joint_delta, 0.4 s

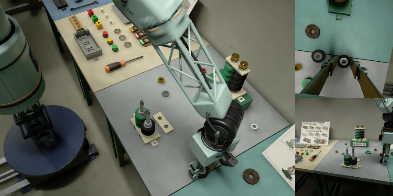R joints 58 63 79 0 38 -148, 519 -783 26, 0 1 -100, -100 0 0, 55. Torso joints 227. Camera 159 -1014 970, 29 52 -81, 87 -49 0

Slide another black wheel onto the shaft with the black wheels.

R500489506500505501491
